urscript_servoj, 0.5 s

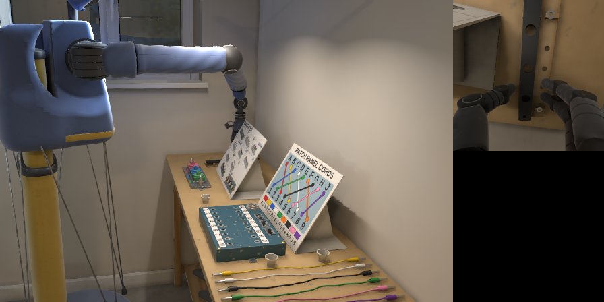R joints 92 7 -115 70 -68 10 73, 880 47 935, -1 0 -100, 16 99 -1, 46, tips 0 -35 177, 15 34 178, -15 34 178. Torso joints 840. Base. Camera -225 -1920 1566, 45 85 -27, 89 -46 2
servoj([1.6050, 0.1204, -2.0005, 1.2144, -1.1875, 0.1781, 1.2817])
rq_move(178)
set_thumb([0.000, -0.035, 0.177])
set_index([0.015, 0.034, 0.178])
set_middle([-0.015, 0.034, 0.178])
set_torso([0.840])
set_base([0.000, 0.000, 0.0000])

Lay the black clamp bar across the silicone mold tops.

servoj([1.5866, 0.1196, -2.0069, 1.1970, -1.1755, 0.1632, 1.2773])
rq_move(177)
set_base([0.000, 0.000, -0.0002])
